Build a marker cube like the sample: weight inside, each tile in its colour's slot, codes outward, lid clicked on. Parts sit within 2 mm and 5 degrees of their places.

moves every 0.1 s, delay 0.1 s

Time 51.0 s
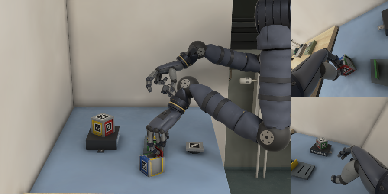C519 R514636662475587458403479515063t515508624i523586625m506586625r490540566l479539560e624621700 L510656575498600492584506554001t514462624i524446626m506445625r490457556l478458551e590628539

Lt500503500i500497500m500496500
Lt500504500i500496500m500495500
Lt500505500i500494500m500495500r500500503l500502504
Lt501503500r500501503l500501503
Lr500502507l501502506
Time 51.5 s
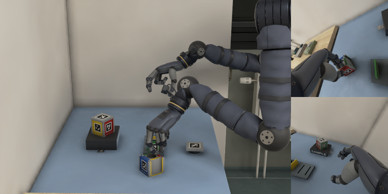C519 R514636662475587458403479516063t515508624i523586625m506586625r490540566l479539560e624621700 L510656575498600492584506554010t514466624i524442626m506440625r490457556l478458551e590628539

Lr500501504l500500503
Ll500500503
Lr500500502l500500502
hold
Lr500500502
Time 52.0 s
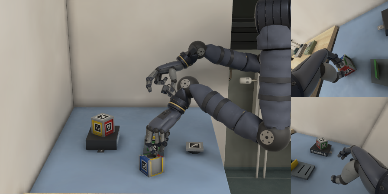C519 R514636662475587458403479515063t515508624i523586625m506586625r490540566l479539560e624621700 L510656575498600492584506554013t515468624i524439626m506439625r490459564l478460558e590628539

Lr500500502l500500501
L500498500
L500487500
L500476501500502500500r500501501l501501501
L499475507498512499500
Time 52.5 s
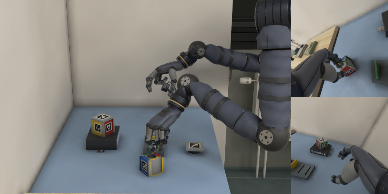C519 R514636662475587458403479515063t515508624i523586625m506586625r490540566l479539560e624621700 L510652575498600492584506554014t515468624i524439626m506439625r490459565l478460559e590628539

L499481513496522498500
L499490515495527497500
L499497516495528497500e486493479
L499500516495528498500e486492478
